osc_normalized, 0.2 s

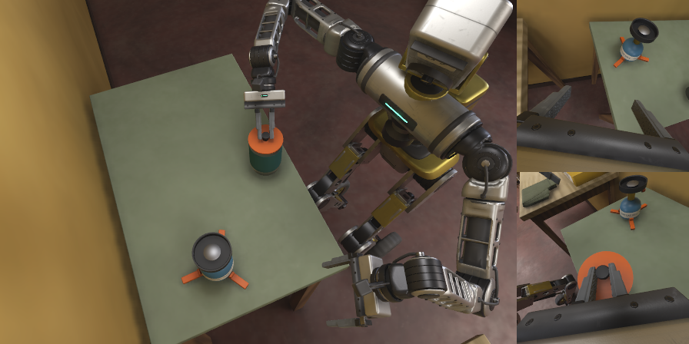R 367 -199 156, 40 66 -64, 86 -52 0, 22. L 500 233 177, 53 -38 -76, -58 -82 1, 110. Base. Camera 711 265 961, -28 -41 -87, -82 57 0

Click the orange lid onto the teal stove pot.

[-0.001, -0.003, 0.068, 0.000, 0.000, 0.000, 1.00, 0.000, 0.000, 0.000, 0.000, 0.000, 0.000, -1.00, 0.000, 0.000, 0.000]
